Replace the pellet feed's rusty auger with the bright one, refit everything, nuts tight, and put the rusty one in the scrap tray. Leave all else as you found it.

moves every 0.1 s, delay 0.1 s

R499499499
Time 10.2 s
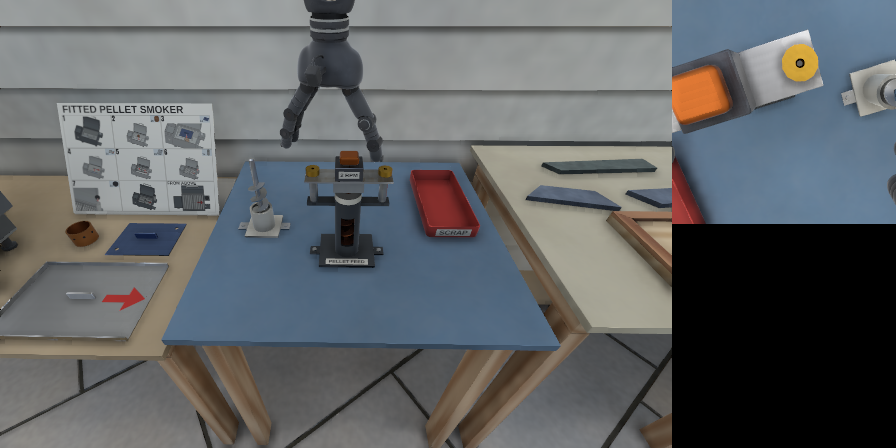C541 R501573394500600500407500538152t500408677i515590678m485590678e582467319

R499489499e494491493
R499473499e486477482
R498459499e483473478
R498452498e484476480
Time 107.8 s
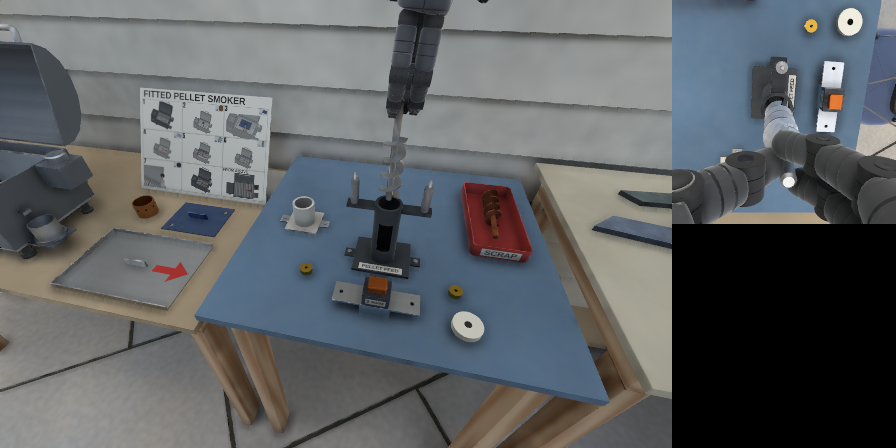C541 R529546373494600493479492403000t500489675i515501674m485513678e604448289

R499499500m500480491
hold
hold
hold
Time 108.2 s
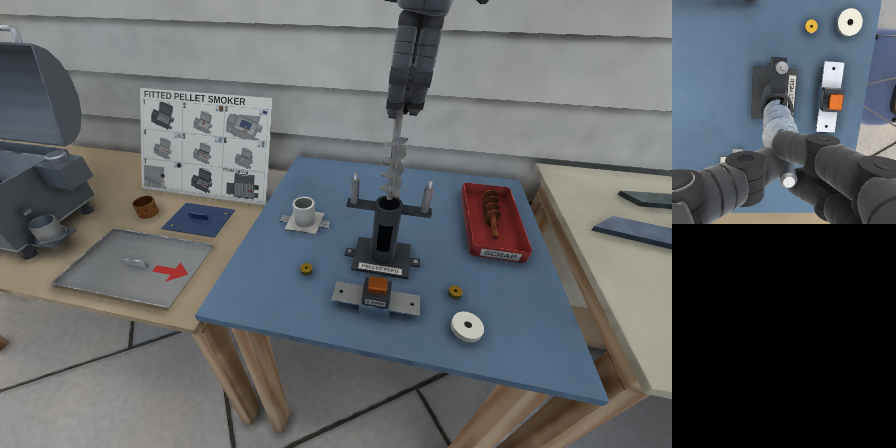C541 R529546373494600493479492403000t500489675i515501674m485513678e604448289

R497498500
hold
hold
R499499499500500501500
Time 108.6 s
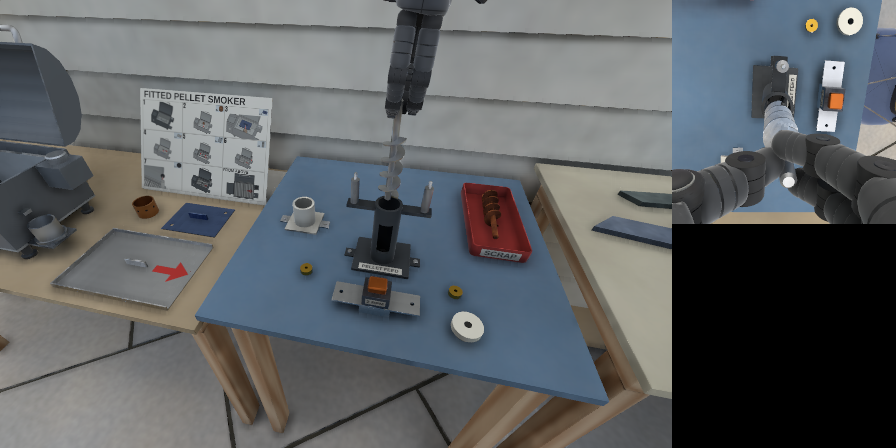C541 R529546373494600493479492403000t500489675i515501674m485513678e603448289

hold
R499500499
R498501499t500514494m500479490
R497503499499500500500
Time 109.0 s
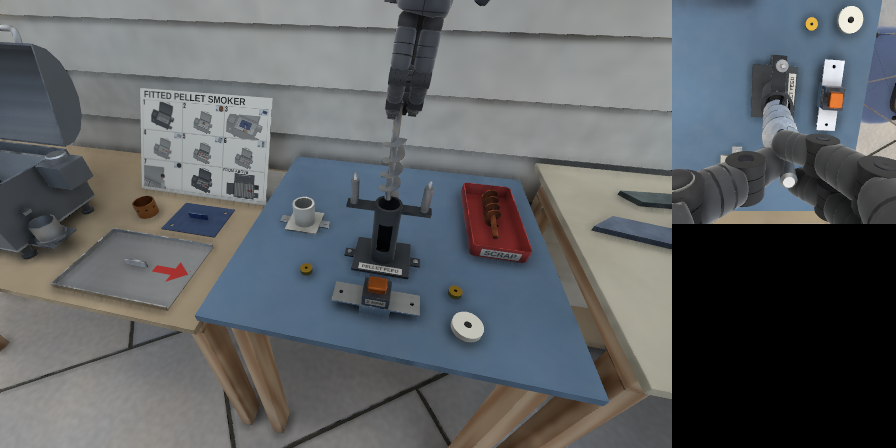C541 R529547373493599493479492403000t500489675i515501674m485513678e604449289

R497504499
R498505499
R499504499
R499503499
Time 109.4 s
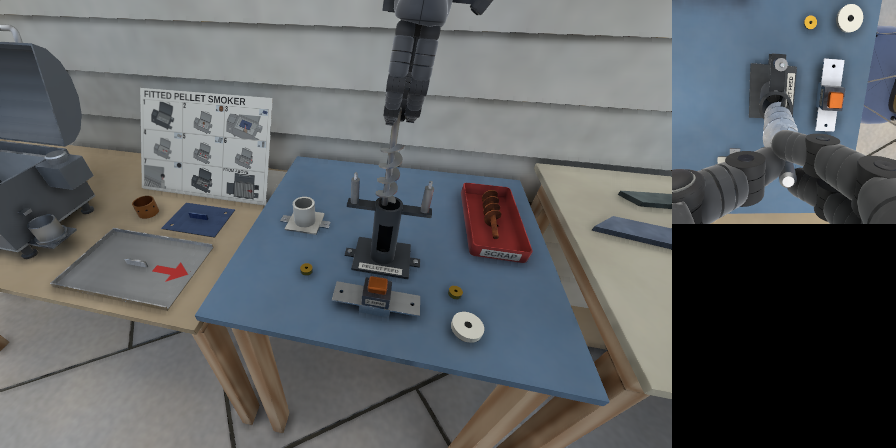C541 R529549373493599492479491403000t500489676i515501674m485513678e605450291

R498503499
R499503499
R501503499
R502503498
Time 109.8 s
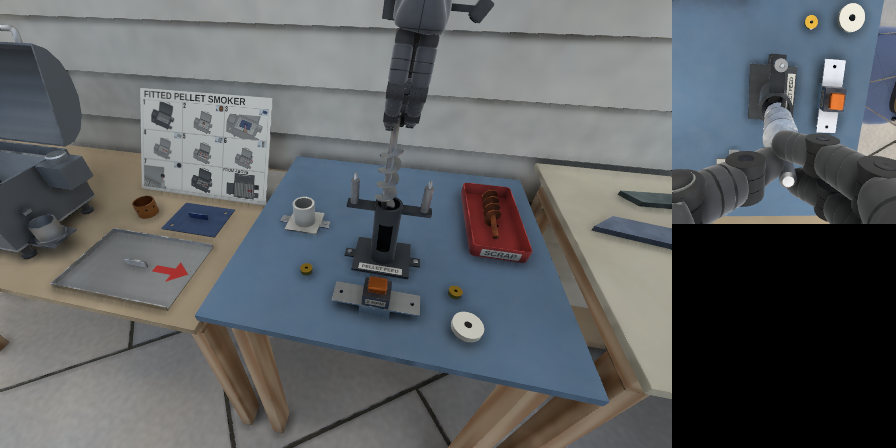C541 R529551373493599492479491403000t500489676i515501674m485513678e606451292

R502503498e501501500
R501503498
R499504499
R499504499
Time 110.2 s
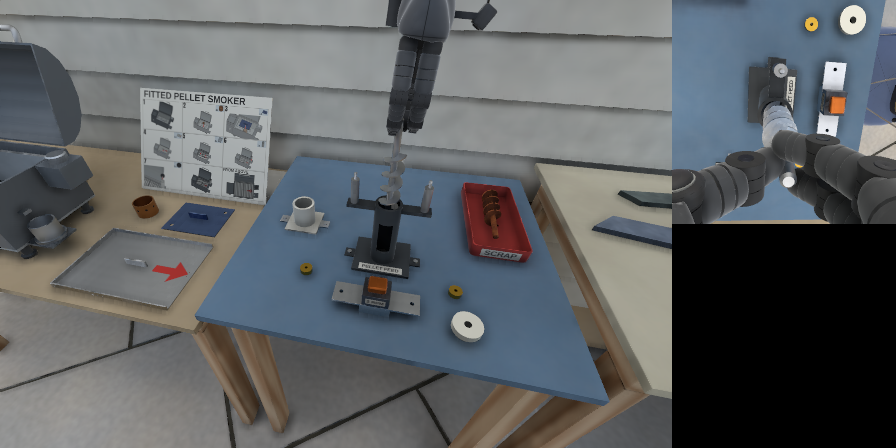C541 R530553373493599492479491403000t500489676i515501674m485513678e607451291

R499504499
R498503499
R498502500
hold
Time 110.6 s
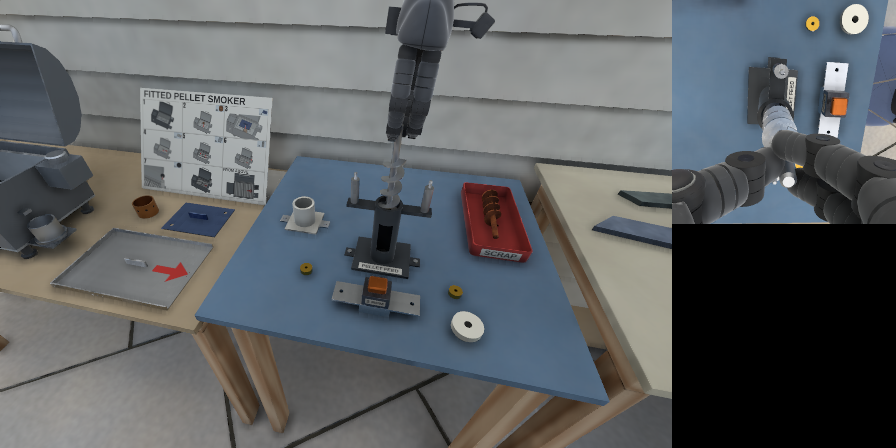C541 R530555372493599492479491403000t500489676i515501674m485513678e608453292

hold
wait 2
R499514499
R499532499
R499544500
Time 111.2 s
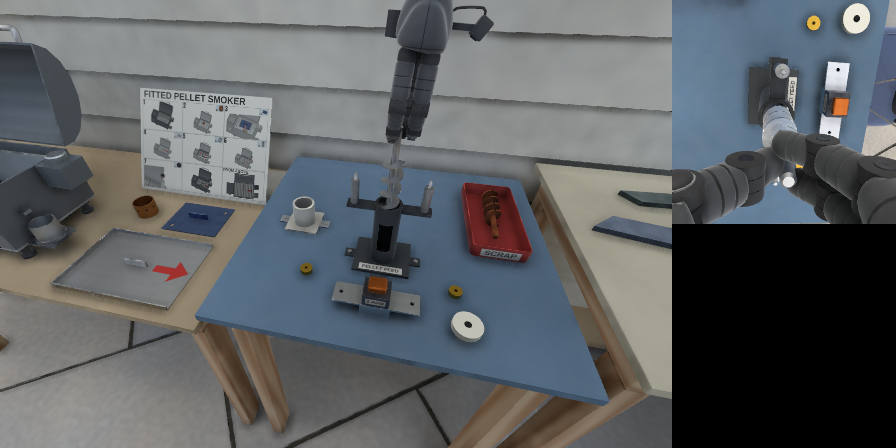C541 R530558373493599492479491403000t500489676i515501674m485513678e609454294

R498545500e509522520
R498540499e507519518
R498531499e506517515
R499522499m500478489e505514511
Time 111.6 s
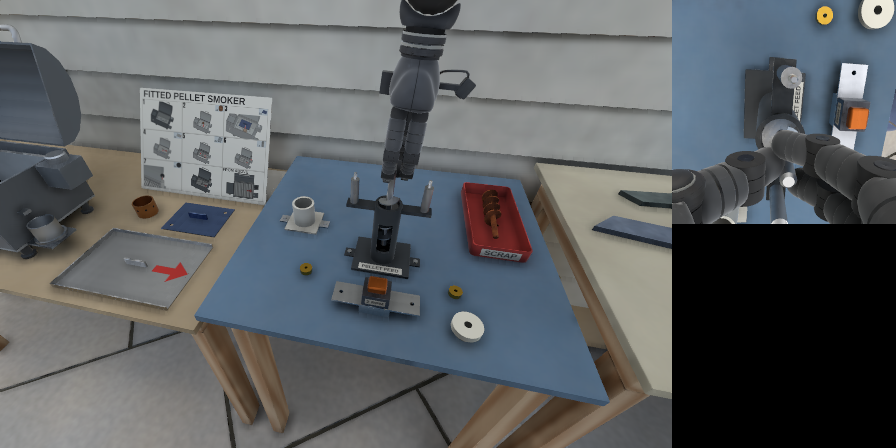C541 R530577372493599492479490403000t500489676i515501674m485513678e612463301

R499513499
R499504499
R499500499
hold
